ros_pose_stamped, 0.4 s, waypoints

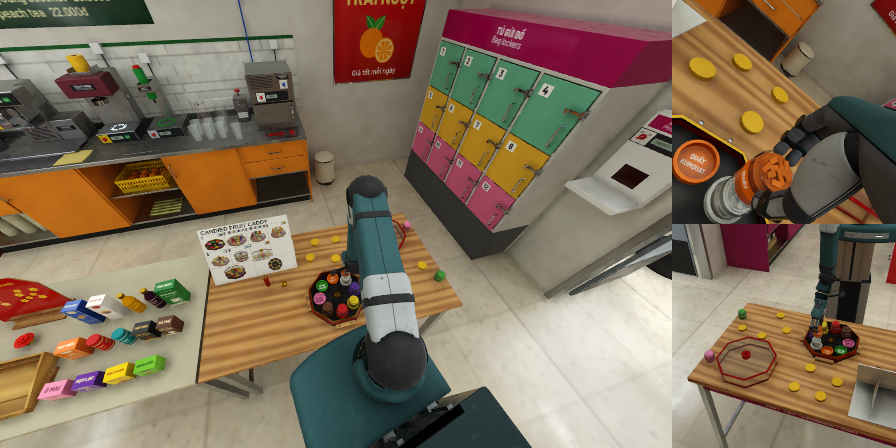R 501 -138 139, 0 0 -100, 94 -33 0, 41, tips 17 18 124, 21 74 126, 4 73 125. Base. Head -25 48. Camera 12 140 1066, 61 -28 -74, -42 -91 0
pose: {position: {x: 0.5012, y: -0.1385, z: 0.1393}, orientation: {x: 0.815, y: 0.579, z: -0.001, w: 0.000}}
gripper: {position: 0.0407}
thumb: {thumb_x: 0.0167, thumb_y: 0.0182, thumb_z: 0.1242}
index: {index_x: 0.0214, index_y: 0.0745, index_z: 0.1255}
middle: {middle_x: 0.0040, middle_y: 0.0733, middle_z: 0.1248}
base: {forward: 0.0000, left: 0.0000, turn_left: 0.000}
head: {pan: -0.433, tilt: 0.834}

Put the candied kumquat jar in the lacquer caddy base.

pose: {position: {x: 0.5343, y: -0.0852, z: 0.1065}, orientation: {x: 0.778, y: 0.629, z: -0.002, w: 0.001}}
gripper: {position: 0.0262}
thumb: {thumb_x: 0.0183, thumb_y: 0.0381, thumb_z: 0.1201}
index: {index_x: 0.0207, index_y: 0.0615, index_z: 0.1224}
middle: {middle_x: 0.0041, middle_y: 0.0679, middle_z: 0.1232}
